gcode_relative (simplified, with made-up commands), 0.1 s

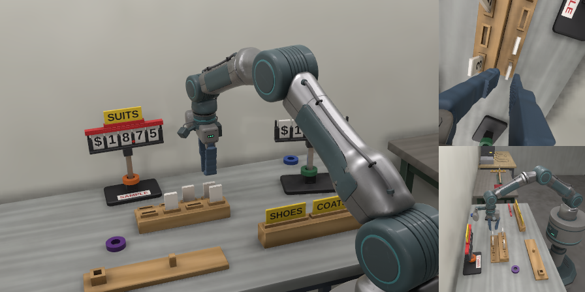R 731 -7 115, 0 0 -100, 97 -26 0, 25. Base. Camera -396 604 747, 79 -46 -40, -52 -86 -4

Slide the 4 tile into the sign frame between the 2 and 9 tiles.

G91 G1 X0.3 Y-0.2 Z-5.4
